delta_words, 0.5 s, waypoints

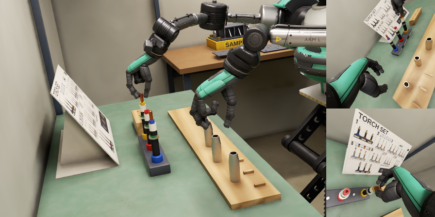R -114 349 1195, 0 100 0, -93 0 37, 13, tips 15 33 124, 24 60 125, 7 61 125, -10 41 64, -21 39 60. L 83 340 852, 0 100 -1, 95 -1 -31, 34, tips 15 -22 124, 24 -71 125, 6 -71 125, -10 -40 66, -21 -39 59. Base. Camera 519, -4 32 95, 99 12 0

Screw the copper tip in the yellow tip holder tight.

R away 2 ccw 59 close 1t500500500i500500500m500499500r500499501l501500499 L right 0 open 1t500500500i500500500m500500500r500499500l500500499 B500500500
